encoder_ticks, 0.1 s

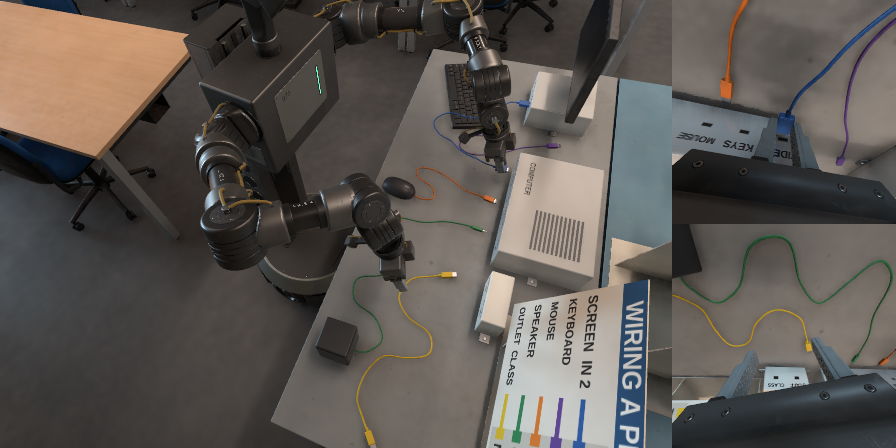R joints 116 41 -110 100 -71 11 122, 585 -285 992, 23 12 -97, -47 88 0, 75. L joints 102 20 -109 80 -70 -5 160, 671 195 905, 34 5 -94, -16 99 0, 20. Torso joints 666. Base. Camera 735 -666 1868, -34 40 -85, 85 52 -10
3371,2511,795,3183,1241,2179,3434,75,3209,2271,810,2961,1250,1987,3866,20,666,0,0,2048

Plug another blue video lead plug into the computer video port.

3371,2511,795,3183,1241,2179,3434,74,3209,2272,808,2948,1252,1992,3854,0,666,0,0,2048
